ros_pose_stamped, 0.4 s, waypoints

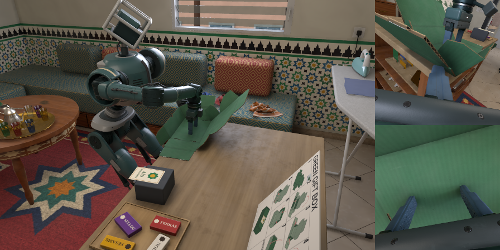R 404 -16 15, -5 0 -100, -8 100 0, 80. L 316 170 33, 64 -76 -13, -77 -64 0, 0. Base. Camera 893 -1221 725, -35 81 -47, 92 39 -2
right_pose: {position: {x: 0.4036, y: -0.0163, z: 0.0151}, orientation: {x: 0.040, y: -0.999, z: 0.000, w: 0.026}}
right_gripper: {position: 0.0796}
left_pose: {position: {x: 0.3164, y: 0.1695, z: 0.0327}, orientation: {x: 0.681, y: -0.319, z: 0.597, w: 0.279}}
left_gripper: {position: 0.0000}
base: {forward: 0.0000, left: 0.0000, turn_left: 0.000}

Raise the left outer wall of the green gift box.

right_pose: {position: {x: 0.4011, y: -0.0180, z: 0.0031}, orientation: {x: 0.044, y: -0.999, z: -0.004, w: 0.031}}
right_gripper: {position: 0.0800}
left_pose: {position: {x: 0.3218, y: 0.1386, z: 0.0619}, orientation: {x: 0.655, y: -0.432, z: 0.517, w: 0.343}}
left_gripper: {position: 0.0004}
base: {forward: 0.0000, left: -0.0002, turn_left: 0.000}
